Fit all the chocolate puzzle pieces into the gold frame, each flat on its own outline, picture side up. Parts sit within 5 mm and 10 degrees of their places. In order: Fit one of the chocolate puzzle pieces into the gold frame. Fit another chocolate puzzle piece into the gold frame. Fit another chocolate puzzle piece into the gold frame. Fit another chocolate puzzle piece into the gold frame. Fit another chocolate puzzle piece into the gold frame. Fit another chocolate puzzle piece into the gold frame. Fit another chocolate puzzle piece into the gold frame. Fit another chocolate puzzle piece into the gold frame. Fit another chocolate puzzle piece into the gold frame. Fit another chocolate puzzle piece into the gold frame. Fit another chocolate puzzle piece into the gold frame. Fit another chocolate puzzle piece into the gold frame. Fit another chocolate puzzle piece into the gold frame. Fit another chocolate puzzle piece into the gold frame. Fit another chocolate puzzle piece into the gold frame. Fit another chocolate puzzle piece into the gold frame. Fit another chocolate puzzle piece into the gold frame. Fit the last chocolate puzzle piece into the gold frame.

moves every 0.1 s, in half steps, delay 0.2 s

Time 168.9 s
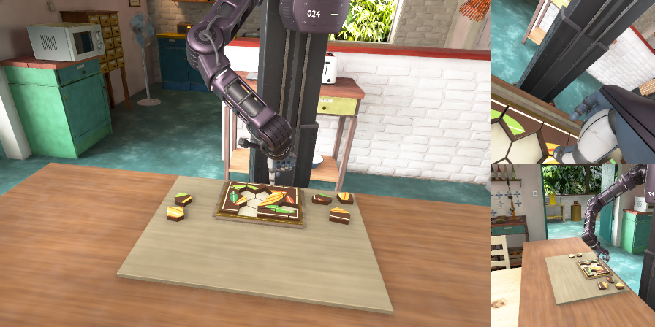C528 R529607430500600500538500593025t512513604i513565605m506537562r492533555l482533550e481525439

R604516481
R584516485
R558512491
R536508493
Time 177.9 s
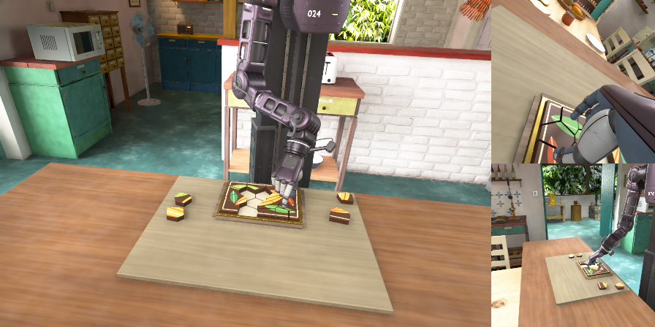C528 R534610410501600500452500412029t512511604i513568605m506536558r491535551l482534546e506556487

R593504487490496482500m500500502r500500502l501500501e544502487
R598512486489496481500l501500501
R592518486490496482500l501500501e540498480
R580518490492496484500r500499501l500500501e528494474
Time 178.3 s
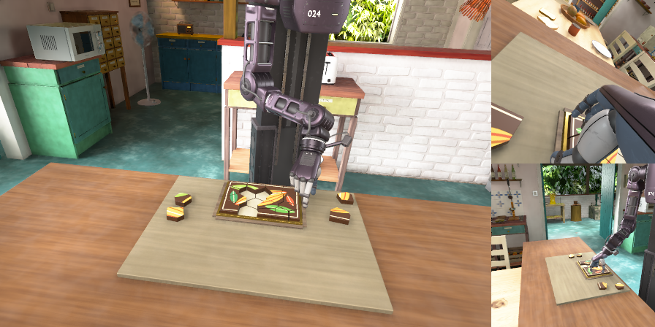C528 R549608408511599495454500411034t513507604i513571605m505536562r491535553l481534548e513557485

R556516492493496488500e515494477
R534512497496498493500e510496487
R514504498499500496500r500499501
R506502501
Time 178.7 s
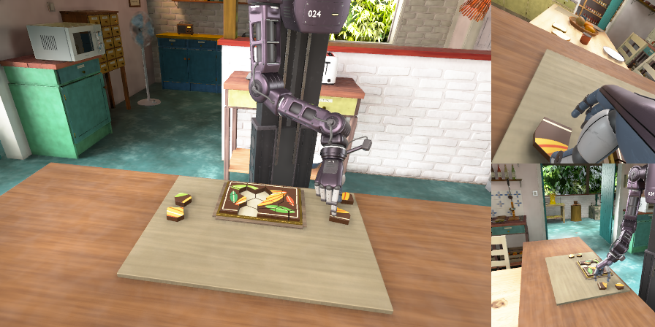C528 R565611406521597489456500410034t513507604i513571605m506537562r491534555l482534549e519556481

hold
hold
hold
R501506502
R501516502500498500500
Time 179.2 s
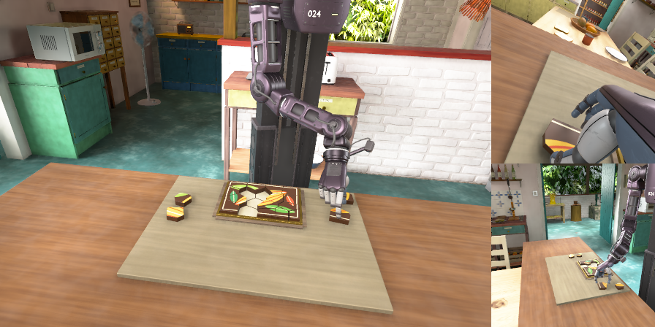C528 R567612406523597489456500410034t513507604i513571605m506537562r491533556l482534549e520556480

R503522500
R503520500t500506500i500495500l501499501
R501514502
R501508502i500495500
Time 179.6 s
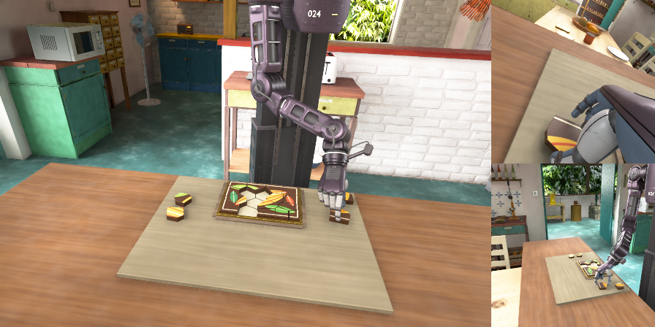C528 R567615406524597489457500410034t513507604i513571605m506537562r491533556l482534549e521556480

Rt500504500i500495500
Rt500501500i500498500
Rt500506500i501494500m500500499r500501499l500500499
Rt500511499i501490499m500500497r500500497l500500498
Rt500512498i501488498
